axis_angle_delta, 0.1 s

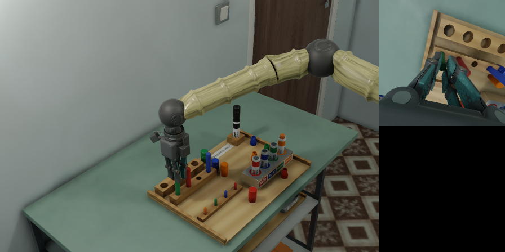R 854 106 123, -1 0 -100, -5 -100 0, 13. Camera 42 979 1105, 54 -63 -56, -77 -64 -3

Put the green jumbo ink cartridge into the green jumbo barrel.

position: 0.0 0.0 2.1; rotation: 0.59 -0.81 -0.02 0.1; gripper: 1.0
